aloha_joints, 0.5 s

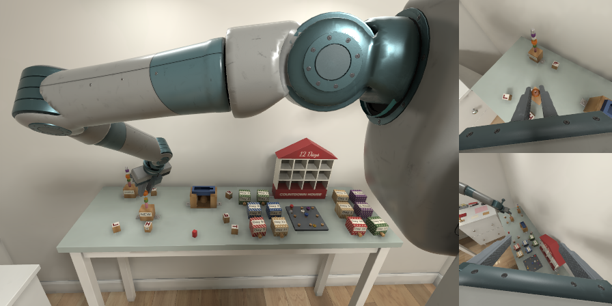R joints 68 32 -35 123 -92 87 18, 541 -32 598, 23 72 -65, 91 -40 -13, 128. L joints -10 82 -29 100 31 -50 -82, 431 724 130, 32 43 -84, 81 -59 0, 22. Torso joints 922. Base. Camera -265 318 662, 90 11 -43, 13 -99 4
[-0.179, 1.434, -0.508, 1.752, 0.535, -0.878, -1.436, 0.17, 1.190, 0.554, -0.606, 2.150, -1.608, 1.522, 0.321, 1.00, 0.922, 0.000, 0.000, 0.000]

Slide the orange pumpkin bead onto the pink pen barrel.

[-0.174, 1.399, -0.512, 1.724, 0.509, -0.866, -1.443, 0.16, 1.190, 0.554, -0.606, 2.150, -1.608, 1.522, 0.321, 1.00, 0.922, 0.000, 0.000, 0.000]
